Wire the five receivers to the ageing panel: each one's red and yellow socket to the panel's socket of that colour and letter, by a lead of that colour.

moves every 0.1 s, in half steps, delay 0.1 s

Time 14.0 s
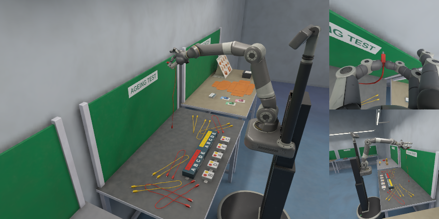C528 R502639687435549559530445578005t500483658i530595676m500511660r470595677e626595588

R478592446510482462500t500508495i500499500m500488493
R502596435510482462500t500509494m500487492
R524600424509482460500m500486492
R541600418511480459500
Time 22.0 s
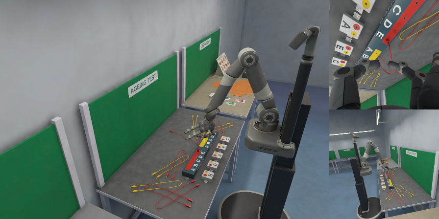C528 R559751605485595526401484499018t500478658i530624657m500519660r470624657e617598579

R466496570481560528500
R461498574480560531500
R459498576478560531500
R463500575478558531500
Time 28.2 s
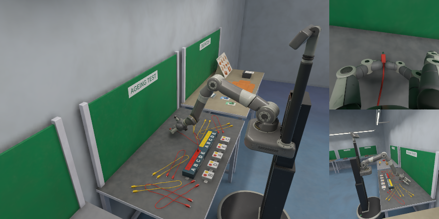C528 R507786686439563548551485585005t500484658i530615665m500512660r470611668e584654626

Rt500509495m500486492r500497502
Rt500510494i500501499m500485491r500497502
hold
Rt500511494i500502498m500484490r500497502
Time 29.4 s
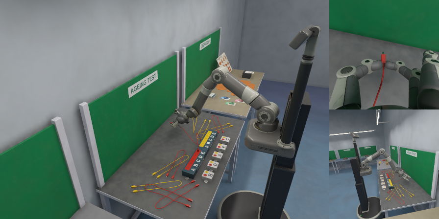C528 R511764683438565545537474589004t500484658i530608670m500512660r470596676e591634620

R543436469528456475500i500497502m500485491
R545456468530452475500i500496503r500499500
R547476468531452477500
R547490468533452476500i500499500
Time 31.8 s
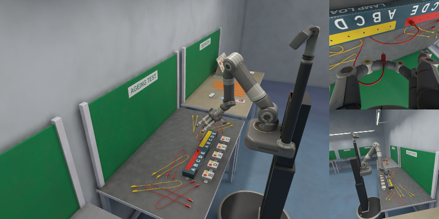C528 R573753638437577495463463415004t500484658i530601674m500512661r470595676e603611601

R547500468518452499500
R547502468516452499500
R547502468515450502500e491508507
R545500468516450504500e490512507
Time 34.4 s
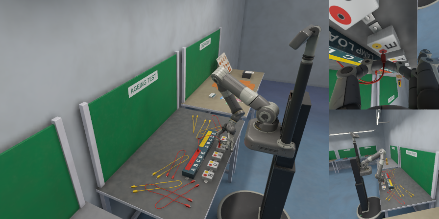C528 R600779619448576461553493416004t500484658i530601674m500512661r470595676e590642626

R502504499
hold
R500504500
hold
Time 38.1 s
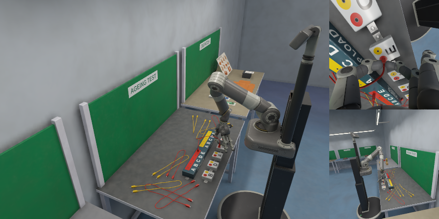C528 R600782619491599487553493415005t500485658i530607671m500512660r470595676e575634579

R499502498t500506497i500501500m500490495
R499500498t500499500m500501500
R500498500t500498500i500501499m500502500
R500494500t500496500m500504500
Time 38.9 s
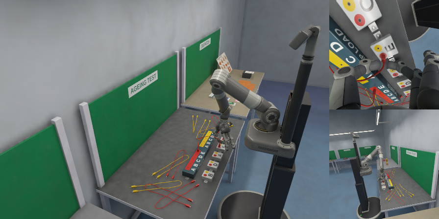C528 R600773620492599487553493415017t500479658i530614666m500519660r470608669e581626576

R483408536i500510492r500514490e548442465
R477404544r500511491e547448468
R483434542506496498500
R492468538515490500500i500503497r500505496
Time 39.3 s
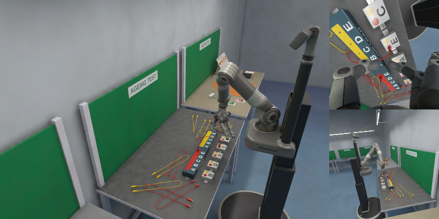C528 R596755629492599488554494416018t500478658i530623659m500519661r470622659e590615569

R492480550529482500500i500502498
R490476574541474497500
R487478599547468491500i500503497
R482486618552464485500
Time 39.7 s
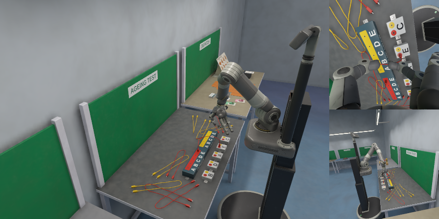C528 R594750645494599513568514428018t500478658i530622659m500519661r470625657e589616562

R478494627550466477500
R481498628545470468500i500504496e427588486
R481502630539474464500e419612492
R479506631535478461500e423626506
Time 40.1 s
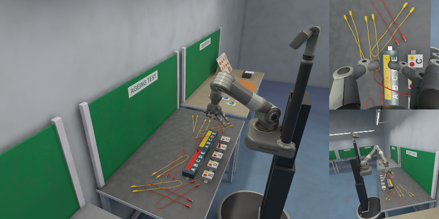C528 R590749673507589544586516452018t500478658i530622659m500519661r470624657e575634561

R479520631530482458500e433626528
R479536629527488457500e443630548
R479558621522494460500e453638561
R482576611519498465500e466648568
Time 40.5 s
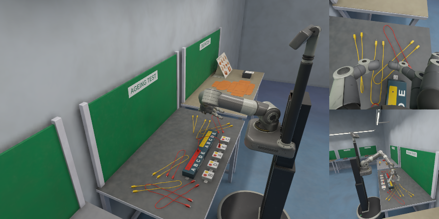C528 R586756701528574561592496462018t500478658i530622659m500519661r470624657e563662570

R487592591515502473500e480648562
R490602567512504482500
R496594538508502491500
R501580516503500497500
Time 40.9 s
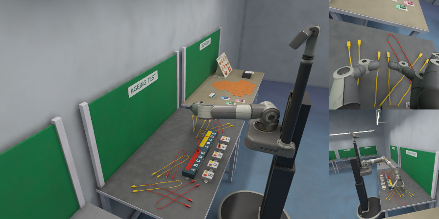C528 R584776717540564566590485459018t500478658i530622659m500519661r470624657e560691581

R501556504502500499500
R501536502
R500518500
R502506499
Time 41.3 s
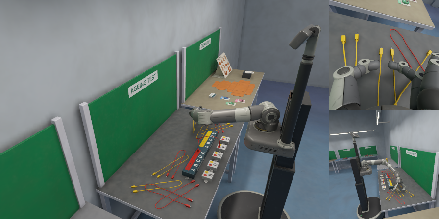C528 R584784718541563566590485459018t500478658i530622659m500519661r470624657e561699583

hold
hold
R502502508500498500500
R504504515
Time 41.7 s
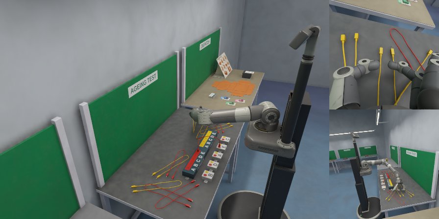C528 R584784718540563566590485460018t500478658i530622659m500519661r470624657e561699583

R510510526498496501500
R512516536
R515520537501496502500
R511524530
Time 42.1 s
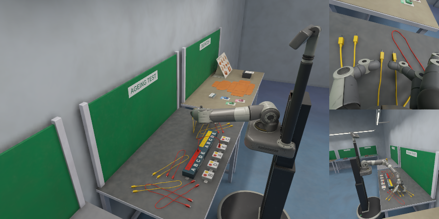C528 R586788725538564567591485462018t500478658i530622659m500519661r470624657e563700590

R508526521500498500500
R506524513
R502516506
R500510500
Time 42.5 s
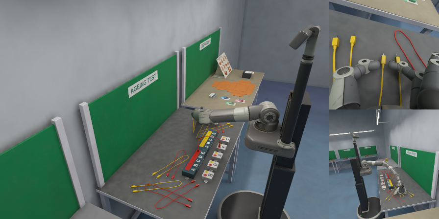C528 R588793728538564567591485462018t500478658i530622659m500519661r470624657e564704594

hold
R500502500
Rt500505500i500503497m500495500
hold
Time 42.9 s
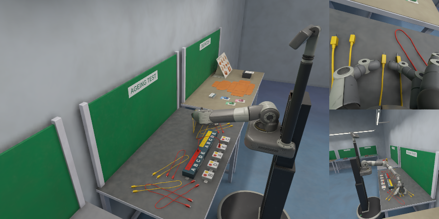C528 R588793728538564567592485463017t500478658i530622659m500519661r470624657e564705594

Rt500505500m500494500
Rt500504500i500503497m500494500
Rt500504500m500494500
Rt500504500m500494500
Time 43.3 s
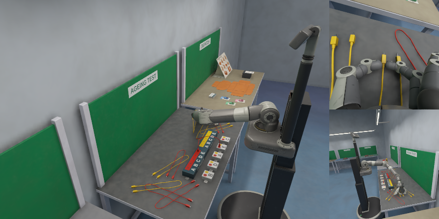C528 R587793728538564567592485463006t500483659i530621660m500513661r470624657e564705594

Rt500502497i500503498m500495496r500498502
Rt500502497i500501499r500496504
Rt500504497m500493496
Rt500505498i500498502m500493497
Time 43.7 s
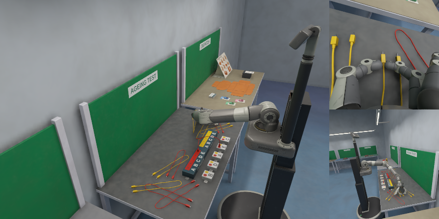C528 R588793728538564567592485463005t500483658i530622660m500512660r470622660e564705594

Ri500495504m500492497r500498502
R500498500m500491496r500498502
R500494500t500506497i500497502m500490495
R500488500i500497502r500498502
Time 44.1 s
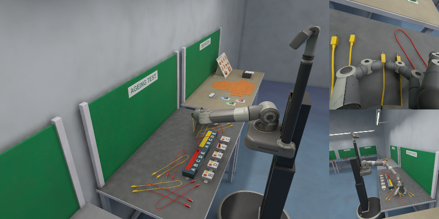C528 R587793728538564567592485463005t500483659i530617663m500511661r470619662e564704594

R500480500t500507496i500496503m500489494r500498501
R500472500i500494504r500498502
R502470499t500508496m500488493
R500480500t500508495i500496503m500487492r500501499
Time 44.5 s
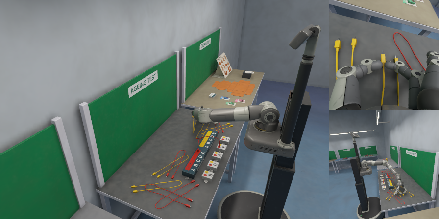C528 R588787728538564567592485463005t500483659i530612667m500511661r470614666e563700593

Rt500509495i500497502m500486492r500501499
hold
Rt500510494i500497502m500485491r500502499
R500496500i500497502m500484490r500502498
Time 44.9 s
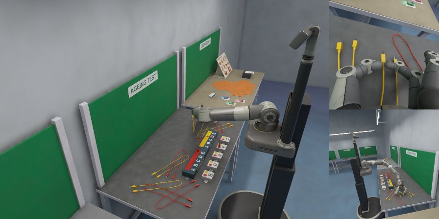C528 R587787728538564567592485463004t500484659i530609669m500511661r470612668e563699593

R500486500t500511494i500495502m500483490r500501499
R500470500t500511493i500496502m500483489r500499501
R500442500t500512493i500494503m500482489r500493504
R500414500497500503500i500493504r500493505
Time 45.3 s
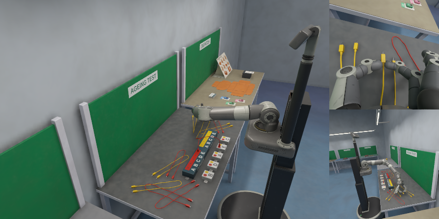C528 R587780728538564567592485463004t500484659i530603672m500511661r470612668e562694592

R499390498492504509500t500511493i500493504m500483489
R501378496489506512500i500494503m500483490r500494503
R498374492482506518500m500484490r500498501e518374512
R495376491478506523500t500510494r500499501e527380515
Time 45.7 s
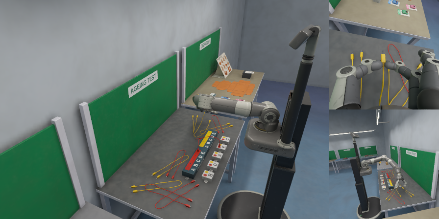C528 R587754727533572561592490461004t500484659i530596676m500511661r470603673e564668593

R495374491475502530500r500496502e536384517
R495374491475498534500i500499500r500497501e540396518
R497378488476492538500r500501499e544404516
R495382489480486539500m500484491r500499500e559394518
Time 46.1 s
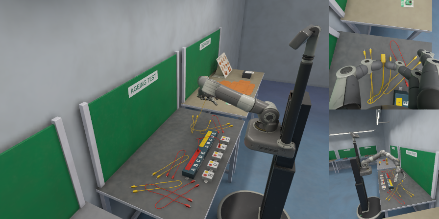C528 R585727724513588547593506463004t500484659i530595676m500511661r470602673e572645596

R495382489486480537500r500496502e578382517
R497380490490476538500r500496502e591382513
R497376488495470539500r500496502e598388509
R496376487499466540500
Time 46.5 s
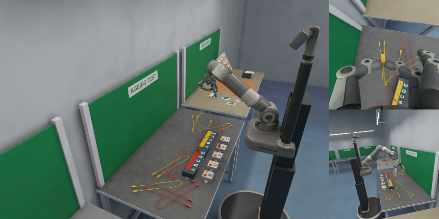C528 R584701721480590539593530478004t500484659i530595676m500511661r470599675e591620598

R496376487505464538500
R496374487512460536500r500498501
R494374487520458534500
R494376487524458533500
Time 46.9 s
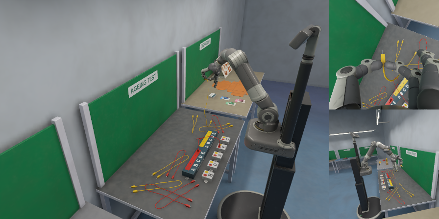C528 R582674718446577536583554508004t500484659i530595676m500511661r470597676e613603597

R494376487530458531500
R492376488535456529500e566474498
R492376488541458526500
R490378488546458524500
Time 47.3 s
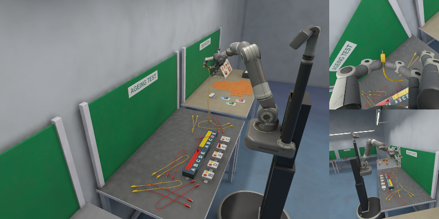C528 R580647715422554531562562547004t500484659i530595676m500511661r470596676e628596596

R490376488550460523500
R492378488554462522500
R490376488560462522500
R490376488564464521500
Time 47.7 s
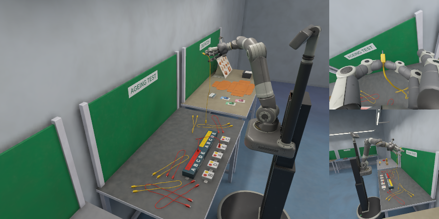C528 R578619712407529523534542584004t500484659i530595676m500511661r470596676e636595598

R491386490561470518500e501508527
R491400492554476514500e495510526
R491424492543482511500e496508524
R494452495527488509500
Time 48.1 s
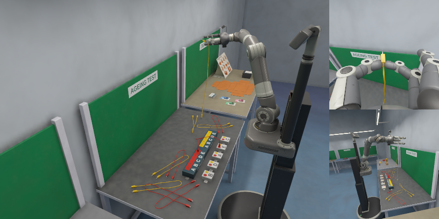C528 R577596710402512513514506599004t500484659i530595676m500511661r470596676e636596603

R498476499514494506500
hold
hold
hold
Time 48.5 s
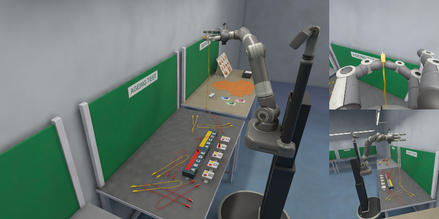C528 R576593710401508511511500599004t500484659i530595676m500511661r470596676e636597604

hold
hold
hold
hold
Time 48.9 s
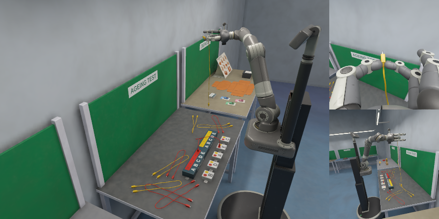C528 R576593710401508511511500599004t500484659i530595676m500511661r470596676e636597604

hold
hold
R495498497
R490498495498500499500
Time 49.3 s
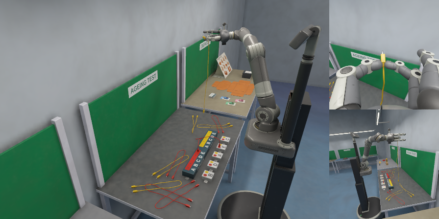C528 R576593710401508511511500599004t500484659i530595676m500511661r470596676e636597604

R482500487494502500500
R474500481487506499500
R463498473480512497500
R453498466474514497500
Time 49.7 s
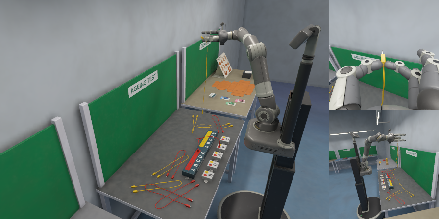C528 R570593706402510515516509598004t500484659i530595676m500511661r470596676e636594597

R443498460468516499500e532478437
R435498456464518498500e548478436
R427498448462520496500
R417500443462522496500
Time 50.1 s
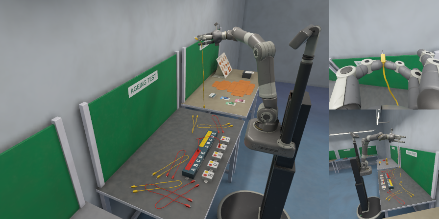C528 R556593696404517524528534589004t500484659i530595676m500511661r470596676e645590584

R408510439463520496500
R403522436463520496500
R400540435462520496500
R399554431462520498500
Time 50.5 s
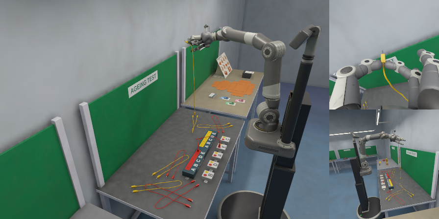C528 R536599683409527532542557571004t500484659i530595676m500511661r470596676e652589578

R397572432462520498500
R400586435462520496500
R410594439462520496500
R421596444464520498500
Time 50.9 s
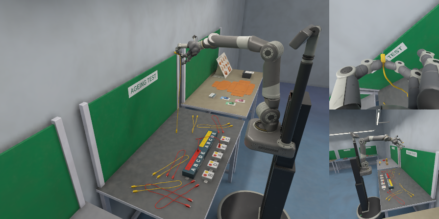C528 R514617668415539535552573544004t500484659i530595676m500511661r470596676e646589577

R442596450464520498500
R461598457462520496500
R482598466460520497500
R501596475462518498500
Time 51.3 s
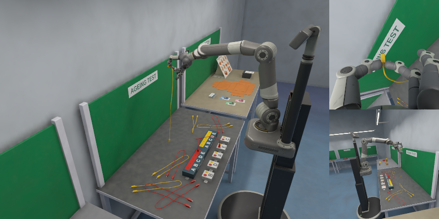C528 R505639658421551535558580514004t500484659i530595676m500511661r470596676e638590575

R522596483462518498500
R538596489462520496500
R558596498462520496500
R573596502462518496500
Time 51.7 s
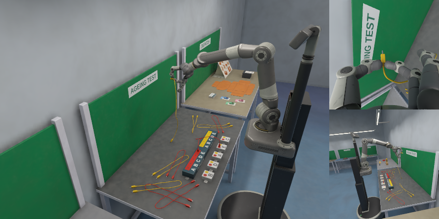C528 R513661656427561530559579482004t500484659i530595676m500511661r470596676e638590576

R586594509462518496500
R591596511462518496500
R591598511462518496500
R589598514462518496500
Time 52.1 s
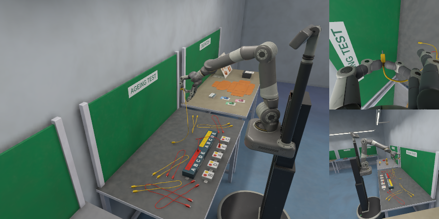C528 R532682658432570521555568452004t500484659i530595676m500511661r470596676e640590578

R589596514462518496500
R591598513462520496500
R591598513463520496500e454516528
R591598513462518496500e442522537
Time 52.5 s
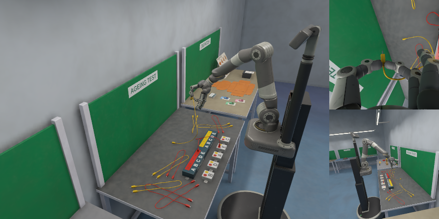C528 R552704660435576510547549427004t500484659i530595676m500511661r470596676e633592583

R591598513462518496500e438528553
R590598516462518496500
R585598513462518496500
R576598511464518498500
